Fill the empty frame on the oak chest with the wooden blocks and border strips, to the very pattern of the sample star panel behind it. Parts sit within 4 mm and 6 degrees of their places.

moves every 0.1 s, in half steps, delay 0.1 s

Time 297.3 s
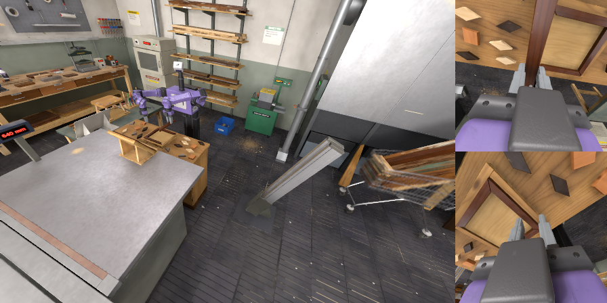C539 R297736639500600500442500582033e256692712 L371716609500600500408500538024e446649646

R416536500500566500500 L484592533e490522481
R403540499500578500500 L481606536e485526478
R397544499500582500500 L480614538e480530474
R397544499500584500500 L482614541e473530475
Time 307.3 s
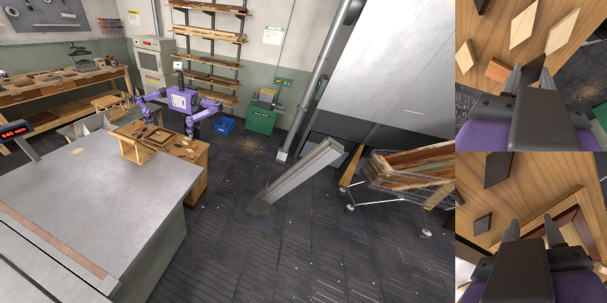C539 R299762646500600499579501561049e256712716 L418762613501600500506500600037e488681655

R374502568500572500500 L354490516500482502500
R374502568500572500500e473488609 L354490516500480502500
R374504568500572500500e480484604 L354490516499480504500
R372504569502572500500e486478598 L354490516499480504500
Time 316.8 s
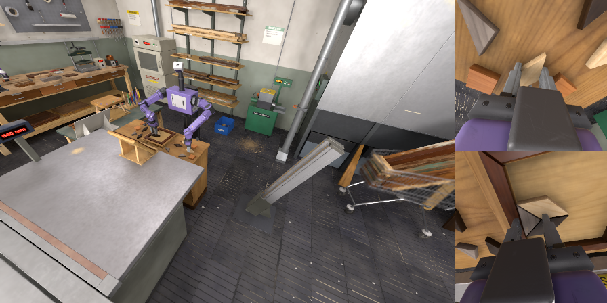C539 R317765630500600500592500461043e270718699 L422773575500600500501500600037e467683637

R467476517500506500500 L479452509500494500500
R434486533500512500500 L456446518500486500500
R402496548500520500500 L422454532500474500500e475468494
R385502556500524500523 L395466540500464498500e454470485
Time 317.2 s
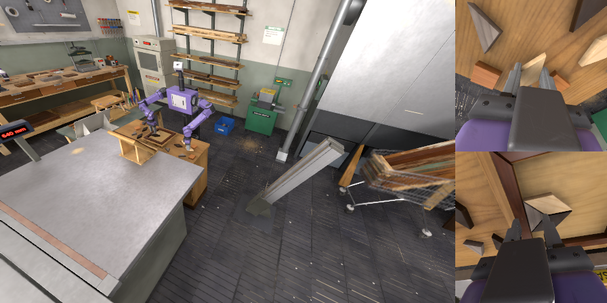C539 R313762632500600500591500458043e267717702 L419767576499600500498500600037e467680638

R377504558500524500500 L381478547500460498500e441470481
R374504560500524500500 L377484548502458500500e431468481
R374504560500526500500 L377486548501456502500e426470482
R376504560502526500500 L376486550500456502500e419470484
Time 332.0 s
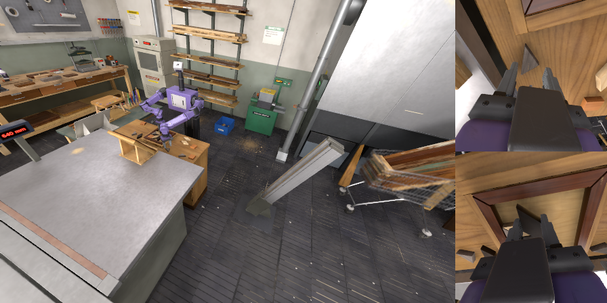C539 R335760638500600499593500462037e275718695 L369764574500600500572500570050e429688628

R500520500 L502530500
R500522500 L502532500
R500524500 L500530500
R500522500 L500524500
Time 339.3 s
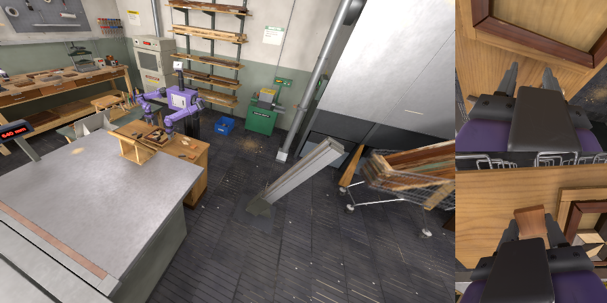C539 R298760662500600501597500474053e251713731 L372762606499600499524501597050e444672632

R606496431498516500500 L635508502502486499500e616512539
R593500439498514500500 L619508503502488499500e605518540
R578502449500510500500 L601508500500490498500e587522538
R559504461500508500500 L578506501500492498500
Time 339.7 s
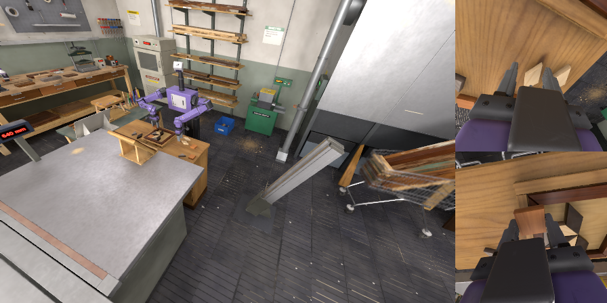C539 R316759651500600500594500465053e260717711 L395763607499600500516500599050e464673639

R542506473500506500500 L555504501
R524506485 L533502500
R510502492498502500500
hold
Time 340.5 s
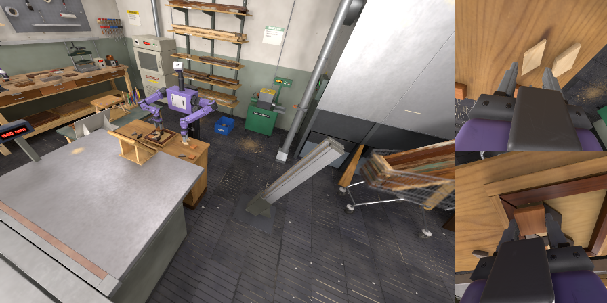C539 R325760645500600500592500461053e266718703 L407764607500600500513500599050e474676644

R500518500 L500530502
R500520500 L500534500
R500520500 L500532500
R500518500 L500526502
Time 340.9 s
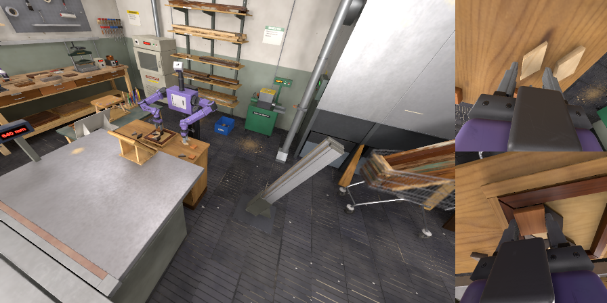C539 R325763645500600500592500461053e266719704 L407769607500600500512500599050e473676643

R500516500 L500518502
R500512500 L500512500
L500508500
hold
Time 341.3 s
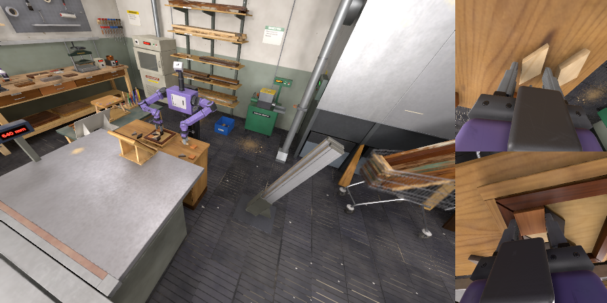C539 R325765645500600500592500461053e267721704 L406773607500600500512500599050e472677642

hold
hold
R500500500500500500510 L500500500498500500478
R500500500500500500506
hold
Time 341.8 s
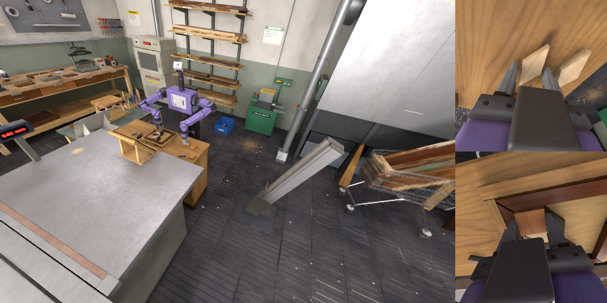C539 R325765645500600500592500461061e267721704 L406773607500600500512500599049e471678641

hold
hold
hold
R500486500 L500484502
R494476499500498500500 L498468501
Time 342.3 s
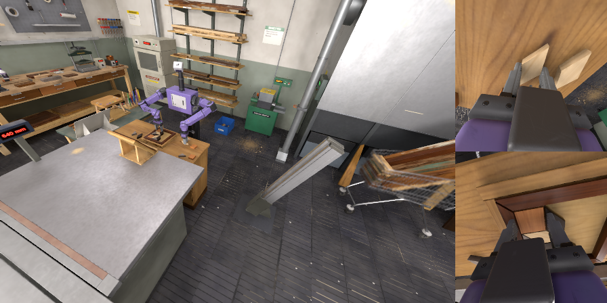C539 R325765645500600500592500461059e267721704 L406773607500600500512500599037e471678641

R468476486500490500500 L476448504500504500500
R437486472500478500500e483482512 L451440506502506500500e477476492
R406494456500468500500e480480516 L415446510500512500500
R385500447500462500491 L386458511500514500500
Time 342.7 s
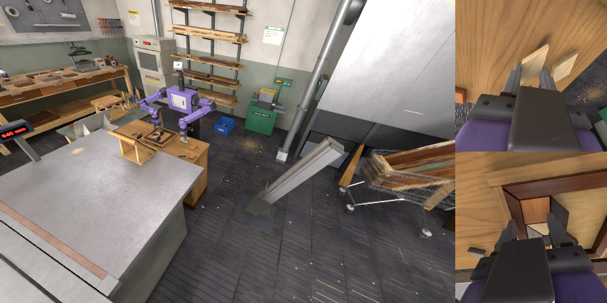C539 R319762642500600500595500468059e265718705 L402765607500600500514500599037e471674642

R378502445500460500500 L369472515500516500500
R376502443500458500500 L362480515500518500500
R381502446500458500500 L362486517500518502500e384490469
R389500448500462500500 L362492517500518502500e383502475
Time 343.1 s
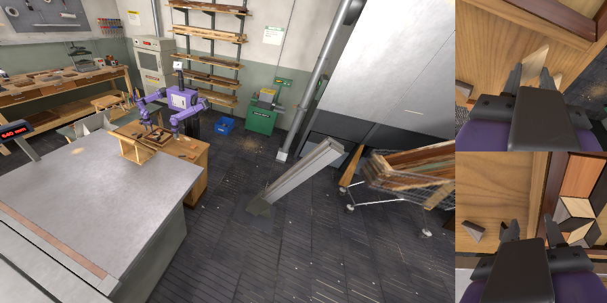C539 R299762632500600500600500492050e262714707 L380760610501600500523500597037e454669636

R402504455500466500500 L366496516500516502500e387508482
R417508461498472500500 L371500515501516502500e389512489
R437508472498478501500 L386502513500514502500e402516495
R455510481498484501500 L404504511500512502500
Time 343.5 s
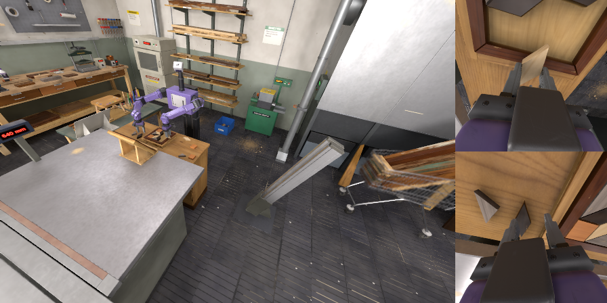C539 R283763625501600500599499511050e261710706 L358759612501600500533500594037e434670632

R476506490500490502500 L428504509500510502500
L449506506
L472506503500504502500
L487504501
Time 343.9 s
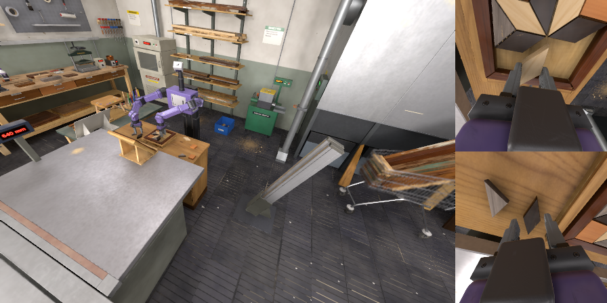C539 R278764623500600500599500517050e262709705 L346760614500600500538500593037e422673632

hold
hold
hold
R500510500 L500506500
R500522498 L500514500
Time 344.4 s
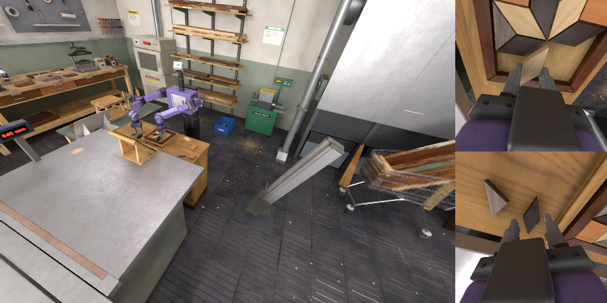C539 R278764623500600500599500517050e262709705 L345760614500600500538500592037e420673632

R500530498 L500520500
R500534500 L500522500
R500532500 L500522498
R500526500 L500522500
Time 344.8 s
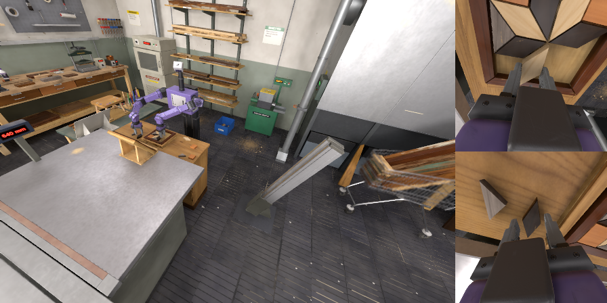C539 R278768622500600500599500517050e263711705 L345763614500600500538500592037e420674632

R500520500 L500520500
R500514500 L500518500
L500514500
hold
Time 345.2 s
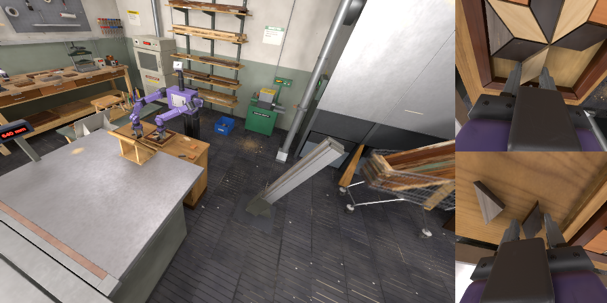C539 R278772622500600500599500517050e263713705 L345767614500600500538500592037e419676632

L500504500
hold
hold
hold
R500500500500500500477 L500500500500500500510
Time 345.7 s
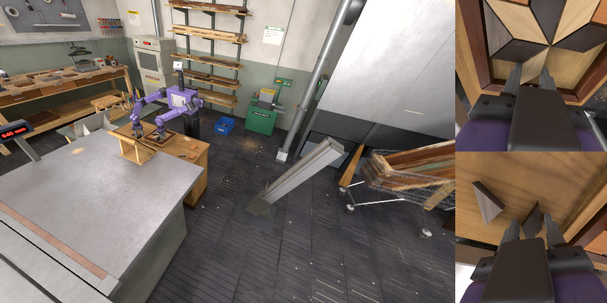C539 R278773622500600500599500517050e263713705 L345768614500600500538500592037e418677632

L500500500500500500506
hold
hold
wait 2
R500484500 L500486500
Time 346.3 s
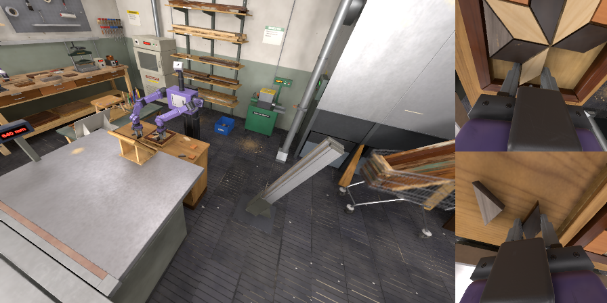C539 R278773622500600500599500517037e263713705 L345768614500600500538500592043e418677632

R504466501500502500500 L505474497e510490500
R516440500500508500500 L524466479500494500500e527488498
R538426503500520500500 L547468460500488500500e545492495
R572434501500540500500 L572478435500482500500
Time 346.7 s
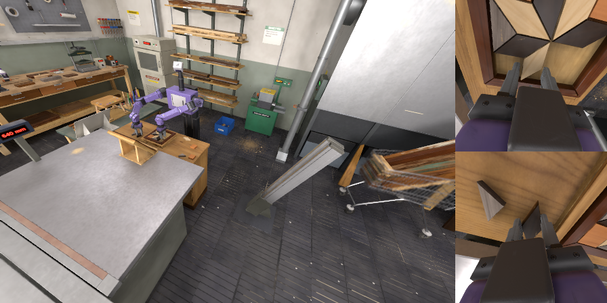C539 R280767623500600500599500514037e263711705 L346764612500600500537500593043e420675632

R605456501500558500500 L588488419500478500506
R625480502500568498500e532522469 L598498411500476500500
R635492502500572500500 L601502407500474498500
R635498502500574500500 L601502407500474498500e558514498
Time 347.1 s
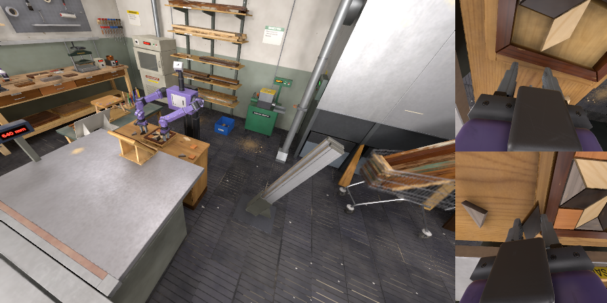C539 R297759623500600500598500482037e265710701 L361762599500600500525500597049e430674631

R637500503500576500500 L601504409500474500500e556516499
R637500503500576498500 L601504409500474500500e549520500
R637500503500574498500 L603506410500474500500e539518499
R631500503500572500500 L601504407500474500500e531520499
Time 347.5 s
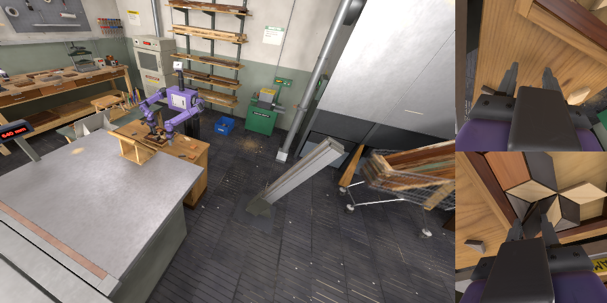C539 R320759623500600500581500441037e274715694 L378763583500600500510500600049e440677630

R623500503500568500500 L601504409498474500500e522524495
R609500502500560500500 L596504412498476500500e516528496
R592502502500550500500 L592504418499476498500e507530496
R570504501498538500500 L580504427500480500500
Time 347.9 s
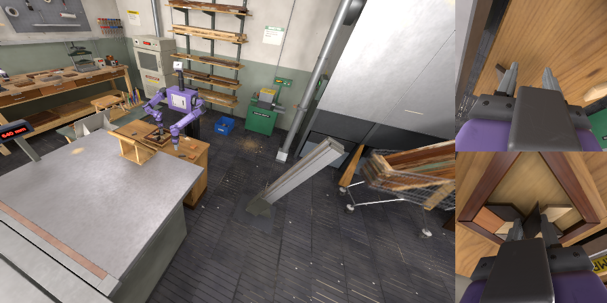C539 R340759624500600500553500415037e286719688 L395764568500600500495500600049e444681630

R549506502498528500500 L567504438500482500500
R529504501499518498500 L551502453498486500500
R512502501 L535500465498490500500
L521500481
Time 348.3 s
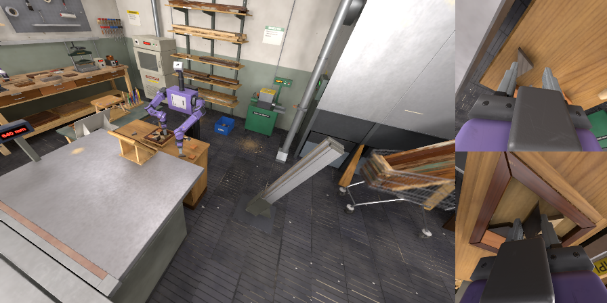C539 R349760624500600500538500408037e293722685 L406764558500600500484500599049e444686629

R500500502500500500500
hold
hold
hold
R500506500 L500508500
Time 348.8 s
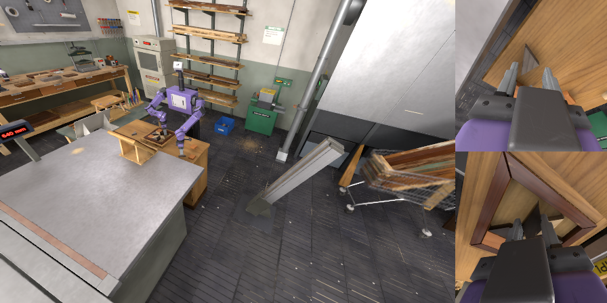C539 R349760624500600500538500407037e293722685 L408764556500600500483500599049e443687629

R500514500 L502520500
R500520500 L502528500500500498500
R500522500 L502532500
R500524500 L500528500
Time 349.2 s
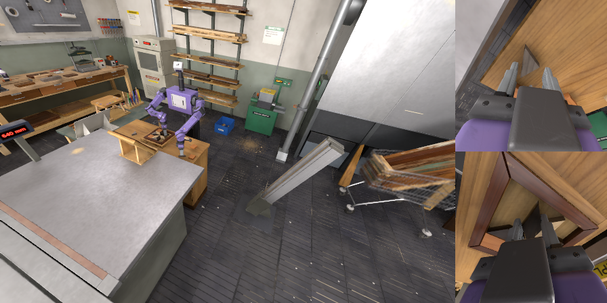C539 R349762624500600500538500408037e293723686 L408768556500600500483500599049e443688629

R500524502 L500526502
R500520500 L500518500
R500518500 L500512500
R500514500
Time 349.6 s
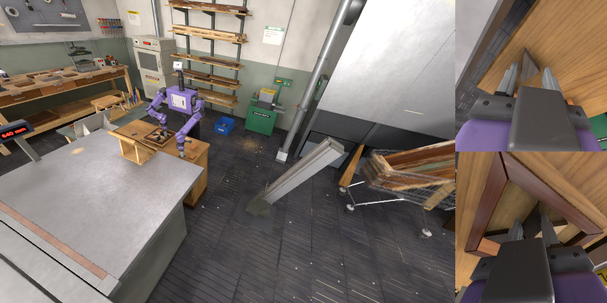C539 R349766624500600500538500408037e294725687 L408772556500600500483500599049e441690629

hold
hold
hold
R500500502500500500510 L500500500500500500478
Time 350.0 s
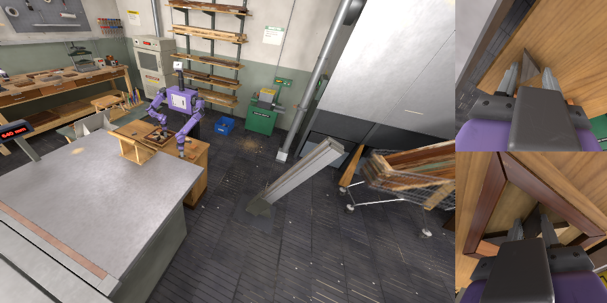C539 R349768624500600500538500407037e294726687 L408772556500600500483500599049e441691628

R500502502500500500506
hold
R500500500
hold
hold
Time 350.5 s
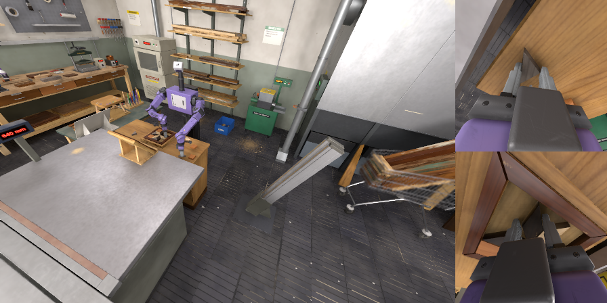C539 R349768624500600500538500407043e294726687 L408772556500600500483500599037e441691628

hold
R500486500 L500484500
R494474501500498500500 L497470505500498500500
R468466503500490500500 L477464525500488500500
R436470507500478500500 L453470550500476500500
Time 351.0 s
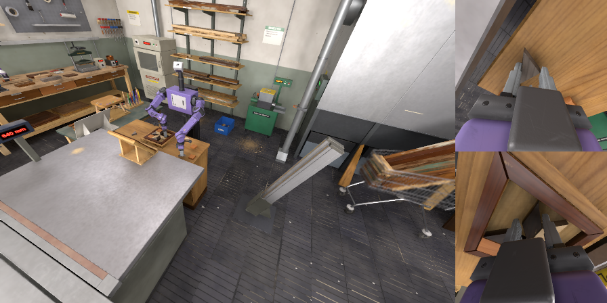C539 R348765624500600500539500408043e294725687 L408769556500600500482500598037e442690629

R401480509500466500500 L430474573500466500500e518452509
R378490511500458500506 L417476587500460500500
R365498512502454500500 L411474593500456500500
R363500512502452500500 L411476595502454500500
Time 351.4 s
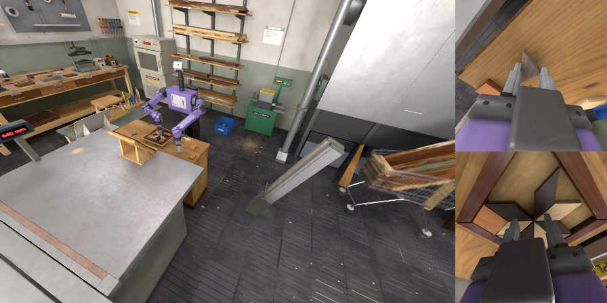C539 R332762625500600500556499417049e283721690 L397765568501600499463501593037e445681630

R363500512500452500500e427482554 L413476596502454500500e481448512
R363500512500452500500e433482556 L413476596502454500500e472452512
R363500512500452500500e439480555 L411478595500454500500e464452512
R363500512500452502500e446478551 L410480597500454500500
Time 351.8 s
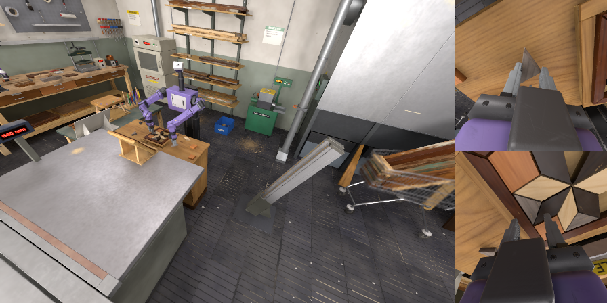C539 R309762627501600500577500436049e270718699 L382761584501600500440501580037e442672632

R363500512500450502500 L410484597501454502500
R363502512500452500500 L411490595501456502500
R370504511500452500500 L413496592502456500500
R376506511500456500500 L419500587500460500500
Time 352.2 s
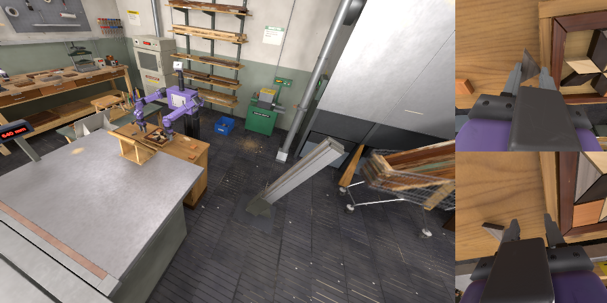C539 R285763629500600500592500461049e261714708 L366759600500600500421500561037e433664634

R390508510500460502500 L429502577500464500500e440478518
R407508508500466500500 L441504564500470500500
R431504506500474500500 L457504549501476502500
R450502504500482500500 L469506534501482502500
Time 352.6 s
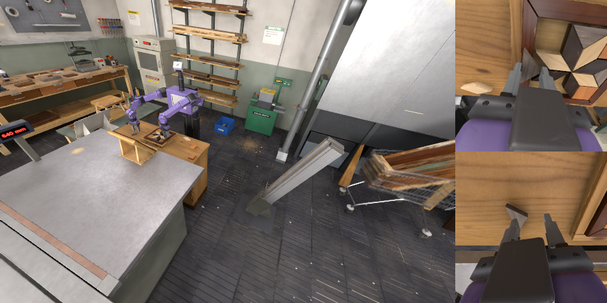C539 R267764630501600500598499483049e257711713 L354759613501600500410501543037e422660638

R470502503500490502500 L483504520
L491502510500496500500
hold
L500500500
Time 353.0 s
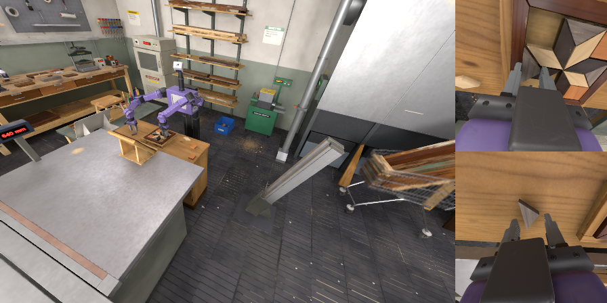C539 R262764631500600500599500489049e256710715 L351760616500600500407500538037e418659639

hold
hold
R500510500 L500506500
R500520500500498500500 L500512500
R500528500 L500518500
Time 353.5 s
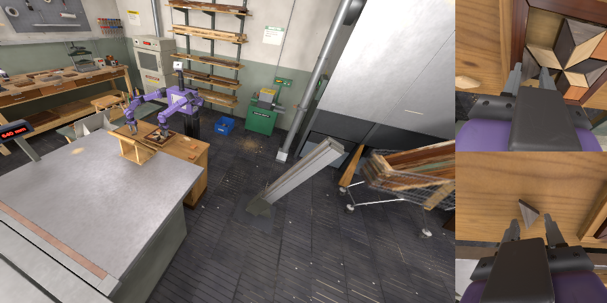C539 R262765631500600500599500489049e256710715 L351760616500600500407500538037e418659639

R500530498 L500520500
R500528498 L500520500
R500524500 L500520500
R500518500 L500516500
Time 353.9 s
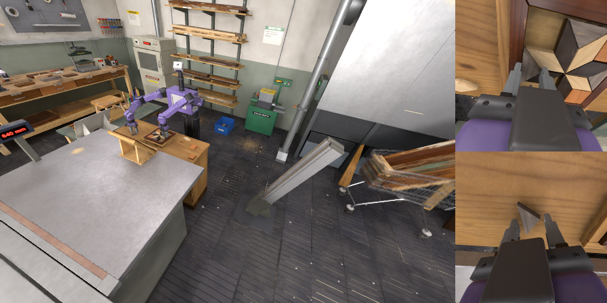C539 R262770631500600500599500490049e257712714 L351764616500600500407500538037e416660638

R500512500 L502512500
hold
hold
L500500500
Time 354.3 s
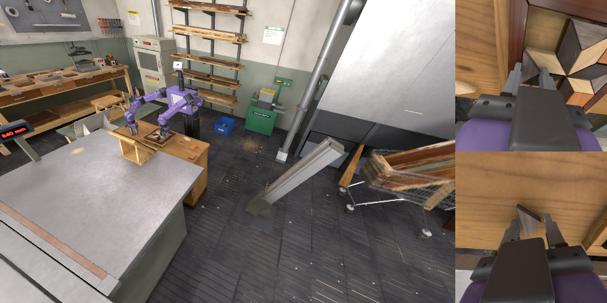C539 R262772631500600500599500489049e257713714 L351766616500600500407500538037e416661638

hold
hold
R500500500500500500478 L500500500500500500510
L500500500500500500506
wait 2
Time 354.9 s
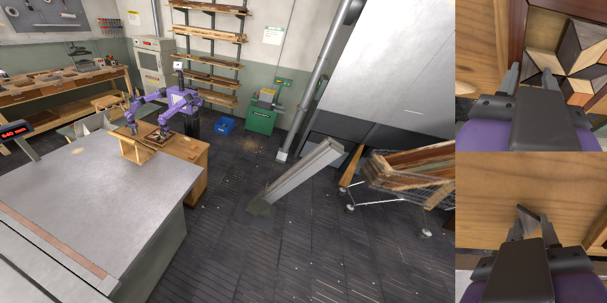C539 R262772631500600500599500489037e257713714 L351766616500600500407500538044e416662638

hold
hold
L500486502
L506474501500504500500
L538474505500524500500e546484497
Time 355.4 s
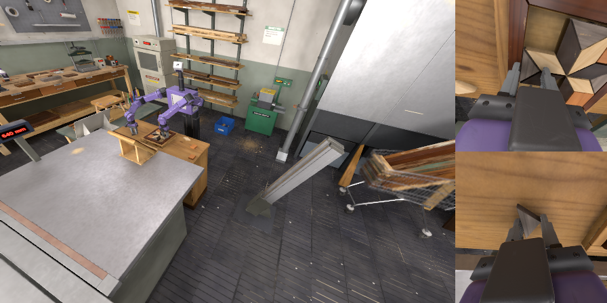C539 R262772631500600500599500489037e257713714 L351765616500600500407500538043e416661638

Re502508500 L576486510500546500500e580486491
L612496515500568500500e613492491
L629500519500578500507e633498496
L639502522500586500500
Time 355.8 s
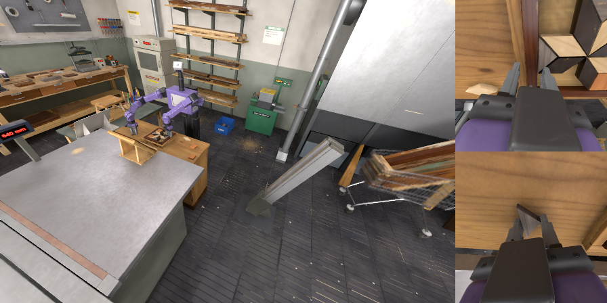C539 R262772631500600500599500489037e257714714 L364762618500600500421500562045e427659638

L639502522500588498500
L637506521500586498500
L631508522500582498500e641536531
L616510520500572498500e629542536
